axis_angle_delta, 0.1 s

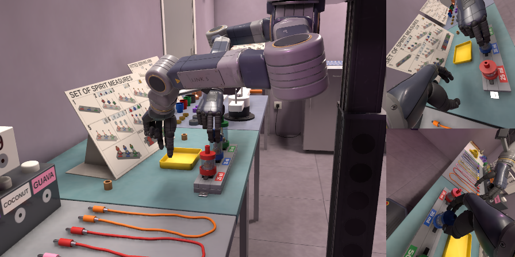R 298 80 109, 0 0 -100, 0 100 0, 36, tips 15 20 124, 24 71 125, 6 72 125, -10 42 57, -22 41 51. L 393 269 133, 0 0 -100, -50 87 0, 52, tips 15 -13 124, 23 -80 125, 6 -80 125, -10 -41 66, -22 -39 59. Base. Camera 98 1115 447, 24 -93 -28, -97 -24 -4

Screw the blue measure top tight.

right position: 0.1 0.0 0.0; rotation: -0.02 0.00 -1.00 16.9; gripper: 2.2; thumb: 0.1 1.5 -0.3; index: -0.1 -0.7 -0.1; middle: 0.0 -0.9 -0.3; ring: 0.0 0.1 -0.1; little: 0.0 0.0 0.0
left position: 0.0 0.0 0.0; rotation: 1.00 0.00 0.01 0.1; gripper: 5.2; thumb: 0.0 0.0 0.0; index: 0.0 0.0 0.0; middle: 0.0 -0.1 0.0; ring: 0.0 0.0 0.0; little: 0.1 0.0 0.0
base: 0.0 0.0 0.0
